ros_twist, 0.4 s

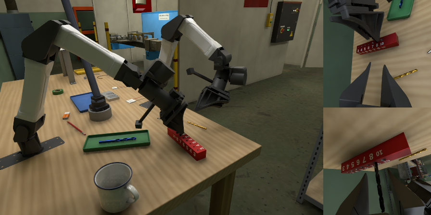R 403 83 880, 50 55 -67, -73 68 0, 45. L 395 202 917, 18 -77 -61, -67 36 -65, 28. Camera 789 -381 1230, -65 64 -41, 71 70 -3

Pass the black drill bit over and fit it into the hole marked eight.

right_twist: {linear: {x: -0.011, y: -0.013, z: -0.008}, angular: {x: -0.03, y: 0.02, z: 0.00}}
right_gripper: {position: 0.045}
left_twist: {linear: {x: 0.001, y: 0.000, z: 0.000}, angular: {x: 0.00, y: 0.00, z: 0.00}}
left_gripper: {position: 0.028}
